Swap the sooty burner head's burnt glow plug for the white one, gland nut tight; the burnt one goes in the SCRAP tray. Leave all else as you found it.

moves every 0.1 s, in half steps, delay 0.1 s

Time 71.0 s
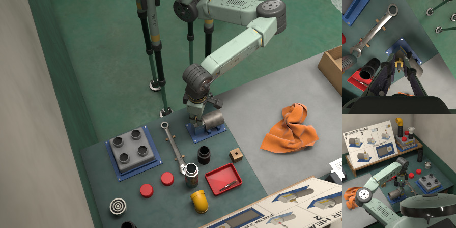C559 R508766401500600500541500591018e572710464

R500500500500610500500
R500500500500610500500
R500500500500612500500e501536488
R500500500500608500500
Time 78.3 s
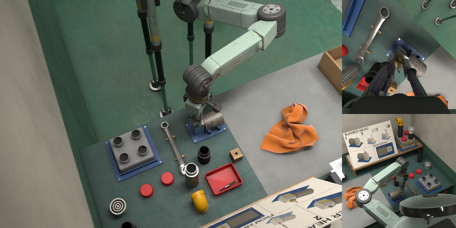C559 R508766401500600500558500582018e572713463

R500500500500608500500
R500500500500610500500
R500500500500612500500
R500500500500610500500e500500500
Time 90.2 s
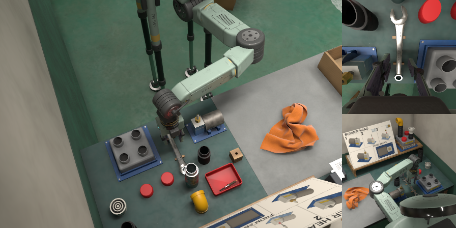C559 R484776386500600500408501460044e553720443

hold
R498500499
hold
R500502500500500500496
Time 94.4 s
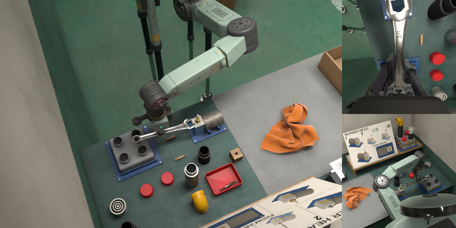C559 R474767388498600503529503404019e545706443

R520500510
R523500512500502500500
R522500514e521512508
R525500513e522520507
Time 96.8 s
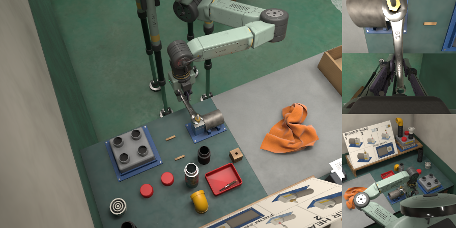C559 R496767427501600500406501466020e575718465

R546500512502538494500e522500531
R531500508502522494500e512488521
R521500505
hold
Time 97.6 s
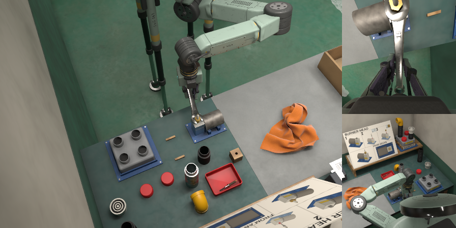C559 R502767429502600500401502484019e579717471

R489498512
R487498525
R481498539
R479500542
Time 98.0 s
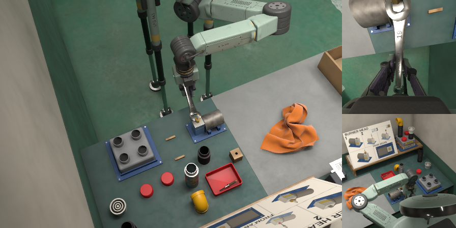C559 R498767432503600501403503476019e578715470

R478500536
R473498510499498502500
R466498482499496502500
R455498457500494503500
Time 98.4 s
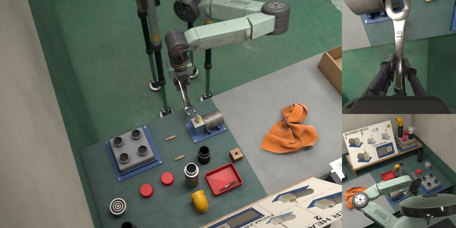C559 R492767437503600501403503475019e576713468

R446500438499490502500
R456506425499490502500
R471510414498492503500
R489516407498492503500
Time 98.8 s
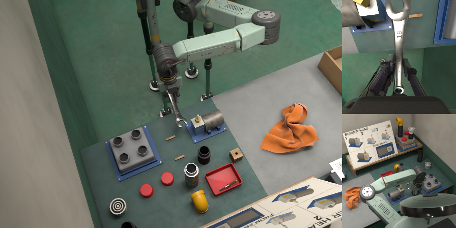C559 R483768423502600502405502469019e566712457

R499518404497492500500
R503520402497494500500
R505522406497494500500
R504524414497494500500
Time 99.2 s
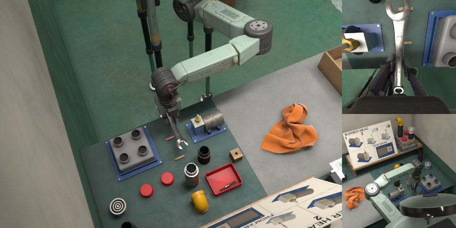C559 R483772402501600501407501464019e560716449

R504528424497494500500
R503532445
R502536467497498500500
R502540484
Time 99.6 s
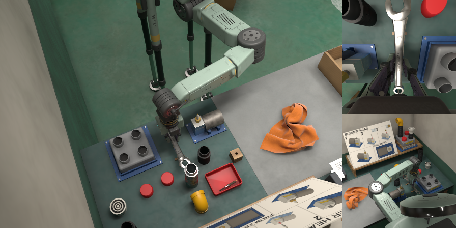C559 R483779388500600501408501461019e554720444

R503540492
R502534497
R501528498
R500514500
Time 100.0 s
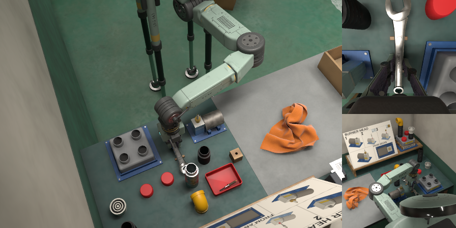C559 R484787386500600500408500460019e554724443

R500504500
hold
hold
R500502500500500500525
hold
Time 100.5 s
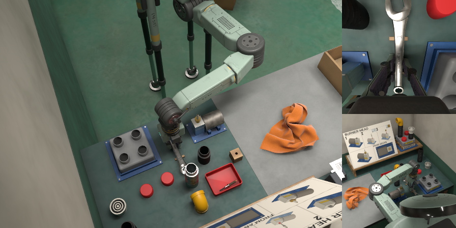C559 R484789386500600500408500460019e554725443

hold
hold
hold
hold
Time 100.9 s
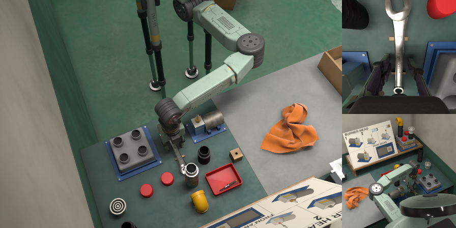C559 R484789386500600500408500460043e554725443

R500490500
R500472500
R500450500
R502428501
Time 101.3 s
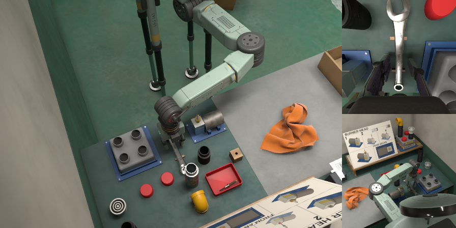C559 R484785386500600500408500460044e554724443

R501416506
R502414511
R503416522500500500536
R507414535
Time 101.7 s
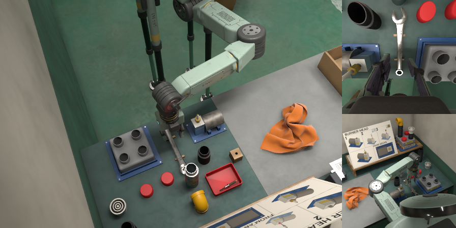C559 R484767388500600500408500460044e553716445

R509422544
R508428550
R508446543
R506464532
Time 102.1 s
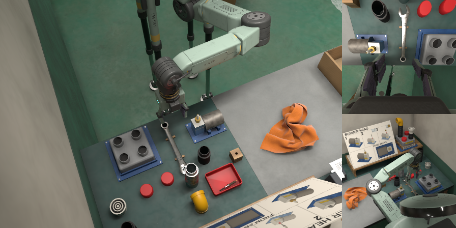C559 R486750398500600499408500460072e556707450

R504484515
R499494504
hold
R500500500
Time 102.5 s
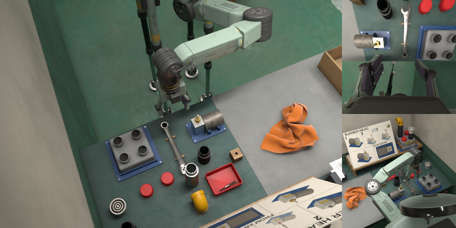C559 R486746401500600500408500460080e558704452

hold
hold
hold
hold
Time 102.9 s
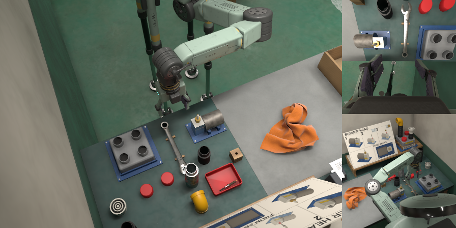C559 R486746401500600500408500460080e558704452

hold
hold
hold
hold
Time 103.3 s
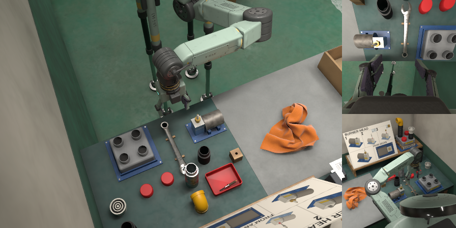C559 R486746401500600500408500460080e558704452

done
